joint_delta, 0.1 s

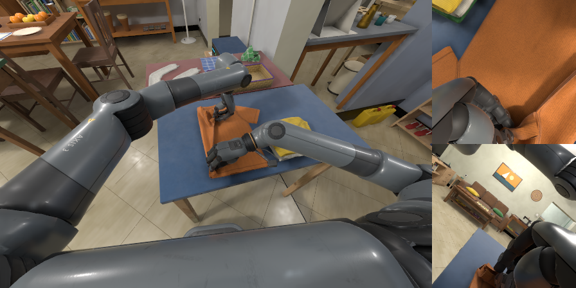R joints 21 67 -38 134 117 -45 -61, 350 -26 28, -6 49 -87, -14 86 50, 0, tips 17 43 121, 24 57 125, 6 53 124, -13 50 121. L joints 84 11 -74 59 83 -87 -40, 598 -57 33, 14 60 -78, 19 76 62, 0, tips 17 -42 121, 24 -56 124, 6 -56 123, -13 -52 121. Torso joints 535. Camera 122 -7 499, 57 -6 -82, -10 -99 0

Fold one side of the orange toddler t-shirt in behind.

R500499499499499500499500t502512495i499489496m500498499r500501500 L495507499510498501502500t502487495i499510496m500502499r500500500
